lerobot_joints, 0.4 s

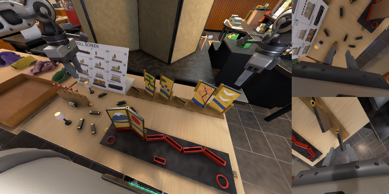R joints 111 36 -118 66 -68 84 -36, 555 -282 239, 0 0 -100, 86 -50 0, 36. L joints 131 78 -122 103 -80 97 -48, 385 412 259, -1 -1 -100, -95 -31 1, 34. Torso joints 394. Base. Head 16 48. Camera 116 22 506, 64 18 -74, 28 -96 0
{"right_j1.pos": 111.3, "right_j2.pos": 36.4, "right_j3.pos": -117.8, "right_j4.pos": 66.1, "right_j5.pos": -68.2, "right_j6.pos": 84.1, "right_j7.pos": -35.5, "right_grip.pos": 33, "left_j1.pos": 131.1, "left_j2.pos": 77.8, "left_j3.pos": -121.8, "left_j4.pos": 103.2, "left_j5.pos": -79.7, "left_j6.pos": 96.8, "left_j7.pos": -48.2, "left_grip.pos": 31, "t1.pos": 394.2, "forward.pos": 0.0, "left.pos": 0.0, "turn_left.pos": 0.0, "pan.pos": 16.0, "tilt.pos": 47.9}

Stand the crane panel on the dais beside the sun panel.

{"right_j1.pos": 109.6, "right_j2.pos": 36.6, "right_j3.pos": -118.0, "right_j4.pos": 66.5, "right_j5.pos": -69.0, "right_j6.pos": 82.0, "right_j7.pos": -35.2, "right_grip.pos": 33, "left_j1.pos": 130.5, "left_j2.pos": 77.8, "left_j3.pos": -121.5, "left_j4.pos": 99.7, "left_j5.pos": -80.7, "left_j6.pos": 97.2, "left_j7.pos": -49.8, "left_grip.pos": 31, "t1.pos": 394.3, "forward.pos": -0.3, "left.pos": 0.0, "turn_left.pos": 0.0, "pan.pos": 15.9, "tilt.pos": 47.9}
